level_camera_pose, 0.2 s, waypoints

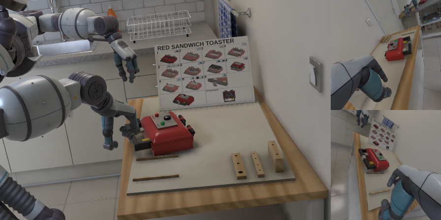R -193 583 1294, 0 100 1, 65 -1 76, 28, tips 24 25 133, 25 92 135, 9 55 93. L -229 576 1960, 0 100 0, -73 0 68, 9, tips 22 -37 153, 23 -79 155, 8 -54 93. Base. Camera 754, -4 35 93, 99 11 0
R452646573500600501565499576028t500500500i500500500m500500500 L443644740500600500427500568009t500500500i500500500m500500500 B500500500

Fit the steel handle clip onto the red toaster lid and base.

R452644565500600500573500568028i499499500 L443644740500600500427500568010m500500499
